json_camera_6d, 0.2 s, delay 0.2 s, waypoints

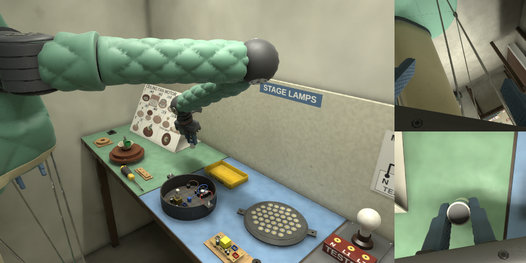R -23 45 1315, 22 74 63, 81 22 -54, 24. L -730 214 1248, 50 86 -13, 85 -51 -13, 110. Base. Camera 679, -2 -91 -41
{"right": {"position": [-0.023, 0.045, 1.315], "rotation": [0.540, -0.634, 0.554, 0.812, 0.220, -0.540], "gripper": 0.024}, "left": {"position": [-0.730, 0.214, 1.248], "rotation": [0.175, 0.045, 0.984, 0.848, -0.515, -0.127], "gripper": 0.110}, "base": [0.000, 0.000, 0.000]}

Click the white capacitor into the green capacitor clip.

{"right": {"position": [-0.125, 0.030, 1.315], "rotation": [0.323, -0.676, 0.662, 0.935, 0.122, -0.331], "gripper": 0.000}, "left": {"position": [-0.730, 0.214, 1.248], "rotation": [0.176, 0.046, 0.983, 0.847, -0.516, -0.127], "gripper": 0.110}, "base": [0.000, 0.000, 0.000]}
